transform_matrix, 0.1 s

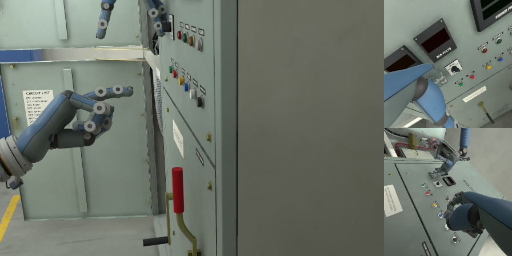R 644 -141 1197, 98 -8 -20, 21 49 84, 0, tips 56 123 151, 51 176 193, 9 64 104, -18 60 95. L 703 262 1388, 0 0 -100, -100 0 0, 154, tips 27 17 196, 37 -167 198, 7 -168 200, -22 -169 194. Camera 636 -1091 1489, 17 94 -30, 98 -19 -3
right matrix: -0.034 0.214 0.976 0.644 0.865 0.495 -0.078 -0.141 -0.500 0.842 -0.202 1.197; gripper: 0.000; thumb: 0.056 0.123 0.151; index: 0.051 0.176 0.193; middle: 0.009 0.064 0.104; ring: -0.018 0.060 0.095
left matrix: -0.001 -1.000 -0.002 0.703 -1.000 0.001 0.001 0.262 -0.001 0.002 -1.000 1.388; gripper: 0.154; thumb: 0.027 0.017 0.196; index: 0.037 -0.167 0.198; middle: 0.007 -0.168 0.200; ring: -0.022 -0.169 0.194

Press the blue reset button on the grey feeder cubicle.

right matrix: -0.032 0.215 0.976 0.645 0.865 0.495 -0.081 -0.141 -0.500 0.842 -0.202 1.196; index: 0.050 0.176 0.193; middle: 0.009 0.064 0.103
left matrix: -0.001 -1.000 0.000 0.703 -1.000 0.001 0.001 0.263 -0.001 0.000 -1.000 1.387
